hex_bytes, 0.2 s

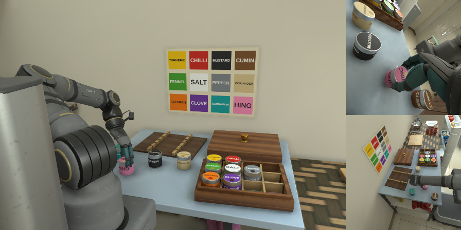R -172 430 850, 0 100 0, 47 0 -88, 44, tips 13 9 104, 18 66 105, 3 66 105. Base. Camera 478, -1 30 95, 100 3 0

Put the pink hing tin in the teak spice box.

800800742800800800A4680382E8007FF7D87FA7FF7DF7FB800800800
